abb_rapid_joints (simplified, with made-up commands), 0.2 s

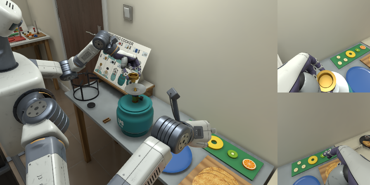R joints 108 117 -92 122 -92 51 -119, 422 -484 338, 45 54 -71, 77 -64 0, 96, tips 15 -12 123, 24 104 125, 6 106 126, -10 40 66, -21 39 60. L joints 61 13 -42 105 49 -88 62, 547 -69 321, -12 -52 -85, -98 22 0, 33, tips 14 -12 124, 15 -76 125, 6 -45 63, -10 -43 56, -22 -42 51. Torso joints 658. Base. Camera -55 -732 820, 58 60 -56, 73 -69 2
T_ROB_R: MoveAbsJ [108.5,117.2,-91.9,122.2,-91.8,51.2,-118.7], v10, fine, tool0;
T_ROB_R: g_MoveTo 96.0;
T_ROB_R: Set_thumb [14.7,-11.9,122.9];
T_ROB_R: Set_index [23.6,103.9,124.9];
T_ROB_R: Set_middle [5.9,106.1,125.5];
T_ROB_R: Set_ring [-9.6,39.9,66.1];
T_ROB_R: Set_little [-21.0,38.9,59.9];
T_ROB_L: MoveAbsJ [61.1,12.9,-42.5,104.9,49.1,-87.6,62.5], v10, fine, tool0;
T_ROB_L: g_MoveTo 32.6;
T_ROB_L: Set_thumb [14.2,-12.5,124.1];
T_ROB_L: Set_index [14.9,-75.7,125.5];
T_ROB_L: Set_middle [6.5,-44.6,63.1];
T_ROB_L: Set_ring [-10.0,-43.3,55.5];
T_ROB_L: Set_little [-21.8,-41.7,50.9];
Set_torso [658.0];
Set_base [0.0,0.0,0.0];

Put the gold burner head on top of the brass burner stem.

T_ROB_R: MoveAbsJ [108.5,117.3,-92.1,122.2,-91.8,51.1,-118.9], v10, fine, tool0;
T_ROB_R: Set_thumb [14.7,-12.0,122.9];
T_ROB_R: Set_index [23.7,105.5,124.3];
T_ROB_R: Set_middle [6.4,106.9,125.9];
T_ROB_R: Set_ring [-9.6,39.8,66.0];
T_ROB_R: Set_little [-20.8,38.8,59.9];
T_ROB_L: MoveAbsJ [60.3,12.9,-42.9,103.7,50.4,-85.2,59.9], v50, fine, tool0;
T_ROB_L: g_MoveTo 17.4;
T_ROB_L: Set_thumb [16.1,-23.5,123.1];
T_ROB_L: Set_index [16.0,-65.1,124.0];
T_ROB_L: Set_middle [6.5,-44.7,63.2];
T_ROB_L: Set_ring [-10.2,-43.6,55.3];
T_ROB_L: Set_little [-21.3,-41.3,51.6];
Set_torso [658.8];
Set_base [0.0,0.2,0.0];
